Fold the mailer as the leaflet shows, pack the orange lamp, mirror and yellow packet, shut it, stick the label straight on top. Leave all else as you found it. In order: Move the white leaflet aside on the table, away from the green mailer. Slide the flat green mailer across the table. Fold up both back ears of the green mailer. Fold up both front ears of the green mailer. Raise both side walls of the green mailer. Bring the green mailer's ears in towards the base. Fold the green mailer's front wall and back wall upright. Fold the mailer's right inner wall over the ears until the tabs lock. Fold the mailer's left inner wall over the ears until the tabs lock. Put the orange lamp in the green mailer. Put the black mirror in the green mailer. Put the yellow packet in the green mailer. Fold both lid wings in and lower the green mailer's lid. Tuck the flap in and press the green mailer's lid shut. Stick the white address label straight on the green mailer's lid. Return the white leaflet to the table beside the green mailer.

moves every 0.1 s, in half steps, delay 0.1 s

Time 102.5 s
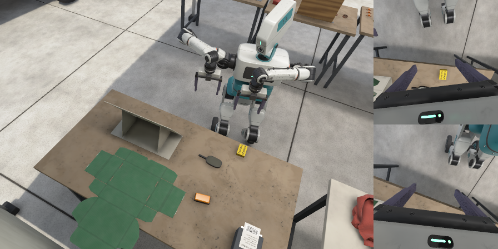C552 R544759517500600500598500478128e509702583 L599750472500600500598500479128e671695491

hold
R500496500 L500496500
R500488500e500488500 L500488500e500488500
R500474500e500472500 L500474500e500472500
R500462500e500462500 L500462500e500462500
R500454500e502458500 L500454500e498458502
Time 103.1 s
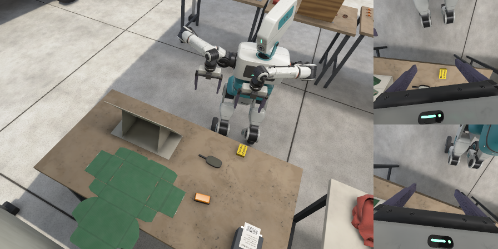C552 R544753517500600500598500478128e509697583 L599744472500600500598500479128e671690491

R500452500e502456500 L500452500e498458502
R500456500e500458500 L500456500e500460500
R500456500e500458500 L500456500e500460500
R500460500e500460500 L500460500e500460500
R500462500e500460500 L500462500e500460500
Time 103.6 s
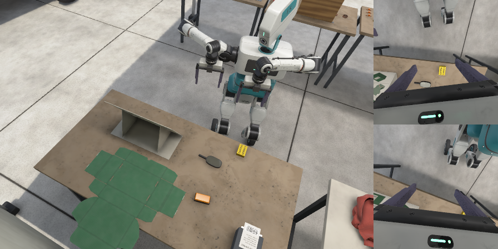C552 R544741517500600500598500478128e510685583 L599732472500600500598500479128e670678492

R500462500e500460500 L500462500e500460500
R500460500e500460500 L500460500e500460500
R500460500e500460500 L500460500e500460500
R500462500e500460500 L500462500e500460500
R500462500e500460500 L500462500e500460500
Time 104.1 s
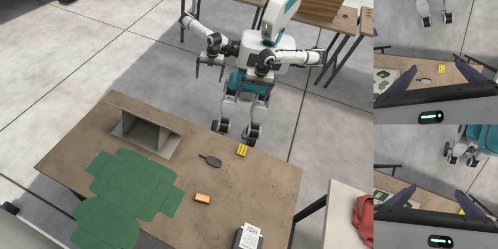C552 R544731517500600500598500478128e510677583 L599722472500600500598500479128e670669492

R500460500e500460500 L500460500e500460500
R500460500e500462500 L500460500e500460500
R500464500e498462500 L500464500e502462498
R500472500e496464500 L500472500e504462496
R500484500e496476500 L500482500e504474498
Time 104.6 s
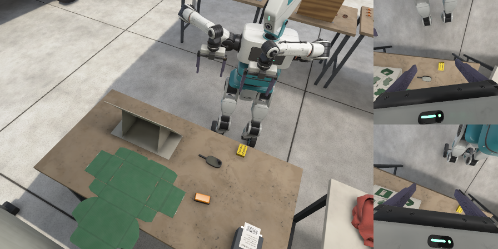C552 R544720517500600500598500478128e510664583 L599711472500600500598500479128e671656491

hold
hold
R500498500
hold
hold
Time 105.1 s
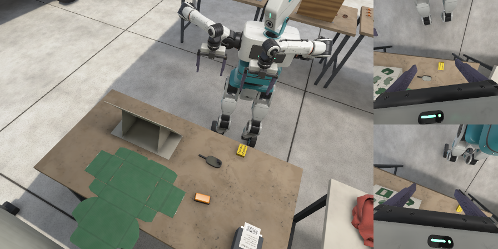C552 R544719517500600500598500478128e509663583 L599710472500600500598500479128e671655491

L549508485492500501460
L598518472484500504460
L621518468482500506460e638482490
L617518468482500504460e631488503
L613518468482500502471e624500510
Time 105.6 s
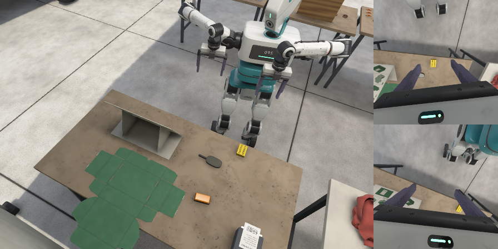C552 R544719517500600500598500478128e509663583 L623714465497599487598501479080e698652489

L613520468482500502500e622512514
L617520468482500502500e621520522
L618518470482500502500e617528528
L614518470482500502500e614536537
L613518468482500502500e611546543
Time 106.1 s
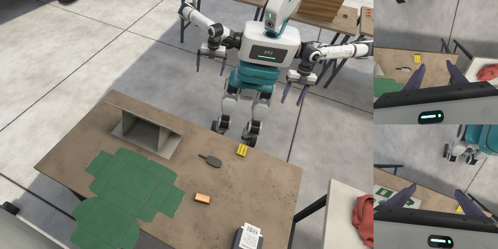C552 R544719517500600500598500478128e509663583 L651719457493596471598500478070e725657493

L615518468482500504500e608556551
L608516471482498502500
L567510483
L521502494498500498500
hold
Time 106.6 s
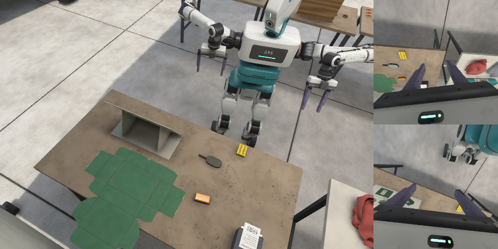C552 R544719517500600500598500478128e509663583 L675723450491591459598500478070e751671505

hold
hold
hold
R502502500500504496500
R506504497499508492500 L500500500
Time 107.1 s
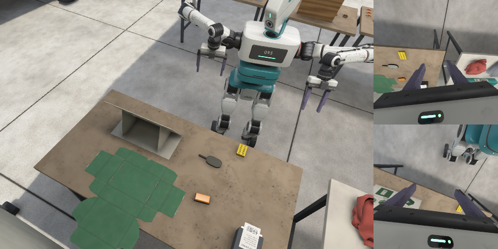C552 R544719517501600500597499477128e509663583 L675723450491591459598500478070e750670505

R510504497497512490500e497508508
R514506497497516486500e497508512
R518506496496518482500e495514515
R521506494498522478500e493518515
R525506491497526474500e491524515
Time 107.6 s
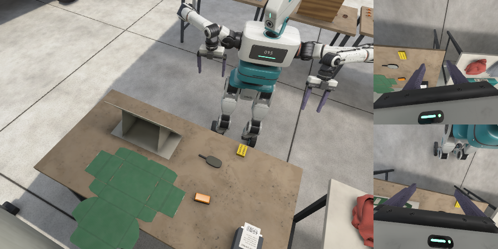C552 R548721516513599496593486465128e508665586 L675723450491591459598500478070e751670505

R529504487497530472500e489528515
R535502484499534468500e489530515
R538498482500536462500e489536515
R542494478502536458500e489538515
R544488473505538455500e487542513
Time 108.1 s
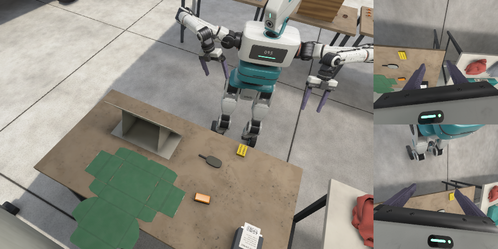C552 R557721512541590487569460439128e505673590 L675723450491591459598500478070e751670505

R547482471509540451500e487548509
R549476467513540446500e486552505
R548470463514540444500e490548501
R548464459520538442500e488554497
R548458457526536437500e489556487
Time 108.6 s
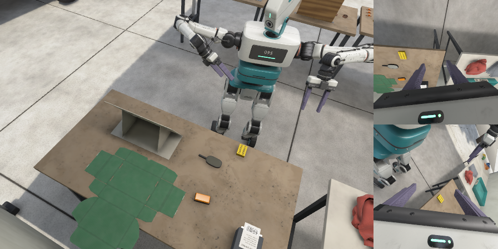C552 R570715503572564474516447417128e502686592 L675723450491591459598500478070e751670505

R545454453530534435500e488554485
R545452451536532434500e492552477
R543450449541526433500e491550469
R541452448545522433500e496544462 Le500496502
R541456446551518432500e496538458
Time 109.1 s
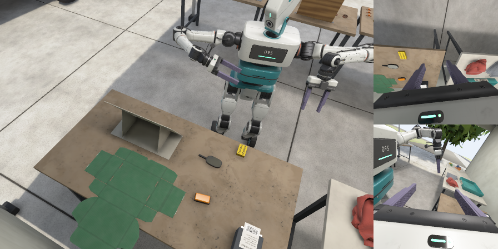C552 R582702490591522464467485407128e500701586 L675723450491591459598500478070e751670505

R542458443558514434500e499534448
R539452432565514429500e500526444
R523438413571520422500e502520445
R494430398569528423500e505514451
R461436393567532425500e506508461
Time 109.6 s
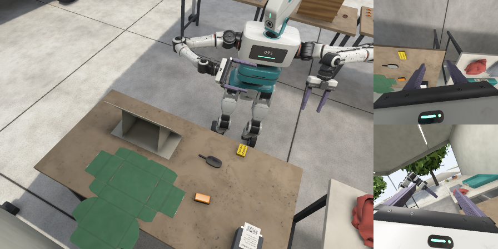C552 R590685467583482447472569433128e500710569 L675723450491591459598500478070e750670505

R441458395565534429500e503504474
R434486402568536433500
R435516412570534437500
R444542427572530438500e504506478
R456568444575526442500e506508475
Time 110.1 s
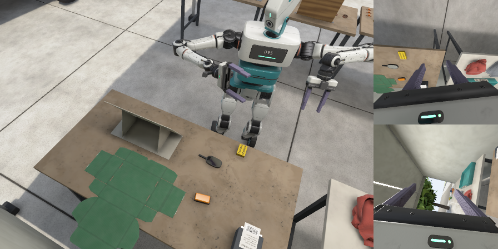C552 R575685442549487414517598494128e501710561 L675723450491591459598500478070e751670505

R470586465577524448500
R482592484577522450500
R494588503576524452500e502480478
R496576517572528454500e502466478
R493558527564530459500e504458478
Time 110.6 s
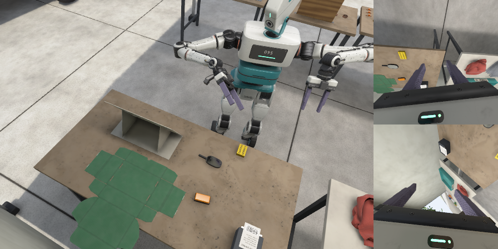C552 R571708439533532411564562545128e502706555 L675723450491591459598500478070e750669505

R489546533557532466500e500456484
R484538540551534471500e503458488 Le500500500
R482534544548536473500e503462492
R479532548544538477500e504458496
R477528551540538482500e506458495
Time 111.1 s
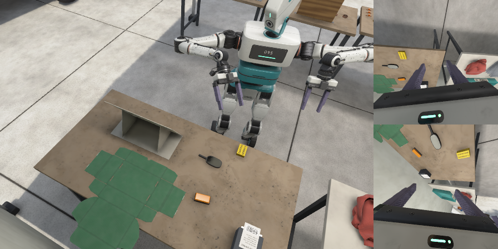C552 R566718450519564425591518538128e503695552 L675723450491591459598500478070e750670505

R475522551537538486500e506464495
R473518551533536489500e506466497
R473514551529536491500e504468502
R475510549525534493500e504472502
R477506547522530498500e506474499
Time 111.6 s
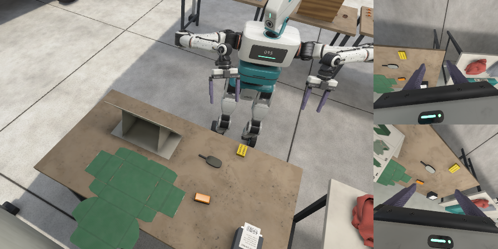C552 R559723465504582443600500507128e504686553 L675723450491591459598500478070e750670505

R478504542520528498500e504476502
R480502538518526498500e504478502
R481500534514522499500e502484504
R485500528510518501500e500488504
R488500521508514501500e502488502
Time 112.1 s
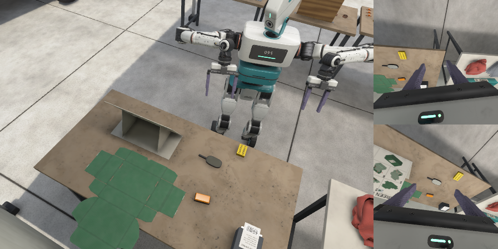C552 R555723474494589455599499485128e505682554 L675723450491591459598500478070e750670505

R491500515506510499500
R495500509504506500500
R498500504
hold
hold
hold
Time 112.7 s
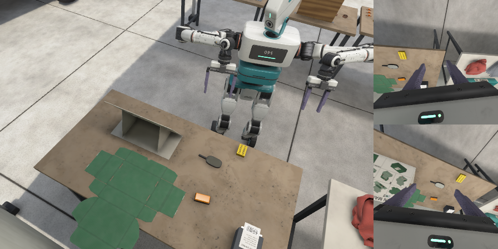C552 R553723477491591459598500478128e505680554 L675723450491591459598500478070e750670505

B500500497
B500500490
R498500500 B499500481
R498500500 B499500472
R498500502 L498500500 B499500463
B499500454
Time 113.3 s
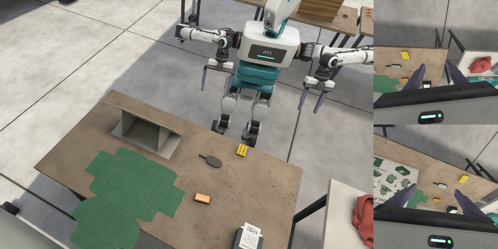C552 R548723482489591459596500473128e504680561 L668723449489591460596500473070e747670500

B498500447
L498500500 B498500441
R498500502 B498500435
B498500430
B497500426
